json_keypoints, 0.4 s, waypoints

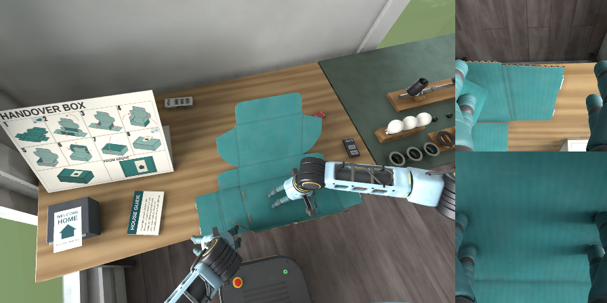R 391 -85 794, 1 0 -100, -7 100 0, 112, tips 18 -66 131, 19 67 131, -19 67 131, -19 -66 131. L 297 186 827, 28 2 -96, -4 100 1, 112, tips 19 66 131, 19 -66 131, -19 -66 131, -19 66 131. Base. Camera 221 182 1607, 41 -10 -91, -19 -98 2
{"right": {"points": [390.1, -84.4, 914.1, 395.7, -150.3, 794.3, 385.9, -19.0, 793.9], "thumb": [18.5, -66.3, 130.8], "index": [18.6, 66.7, 130.7], "middle": [-18.6, 66.6, 130.6], "ring": [-18.6, -66.4, 131.2]}, "left": {"points": [263.7, 183.2, 942.1, 294.8, 251.4, 827.6, 299.7, 119.8, 826.2], "thumb": [18.5, 65.9, 131.5], "index": [18.6, -65.9, 130.7], "middle": [-18.6, -65.7, 130.8], "ring": [-18.6, 66.0, 130.7]}, "base": [0.0, 0.0, 0.000]}

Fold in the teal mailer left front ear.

{"right": {"points": [390.3, -85.4, 904.6, 394.8, -146.8, 785.0, 386.5, -25.3, 784.3], "thumb": [18.5, -61.7, 132.6], "index": [18.6, 62.7, 132.7], "middle": [-18.6, 63.1, 132.2], "ring": [-18.6, -63.7, 132.8]}, "left": {"points": [333.8, 121.5, 949.5, 342.3, 187.7, 830.1, 346.1, 56.4, 829.8], "middle": [-18.6, -65.9, 130.7], "ring": [-18.6, 65.9, 130.8]}, "base": [-0.1, 0.1, 0.000]}
